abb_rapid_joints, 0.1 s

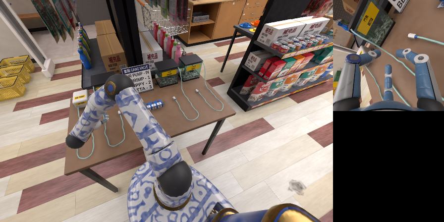R joints 12 57 48 109 62 -87 127, 630 37 893, 68 -59 -43, -46 11 -88, 40, tips 0 -28 146, 24 14 146, -24 14 146. Torso joints 497. Camera -4 98 1517, 46 -45 -77, -70 -72 0
MoveAbsJ [11.8,57.0,47.7,109.1,61.8,-86.7,127.1], vmax, fine, tool0;
g_MoveTo 40.3;
Set_thumb [0.0,-28.2,146.3];
Set_index [24.4,13.9,146.4];
Set_middle [-24.5,13.9,146.4];
Set_torso [497.2];

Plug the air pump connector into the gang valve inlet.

MoveAbsJ [14.0,59.1,52.4,106.8,64.1,-88.0,125.6], vmax, fine, tool0;
g_MoveTo 40.6;
Set_thumb [0.0,-28.1,146.3];
Set_index [24.7,14.0,146.5];
Set_middle [-24.7,14.0,146.5];
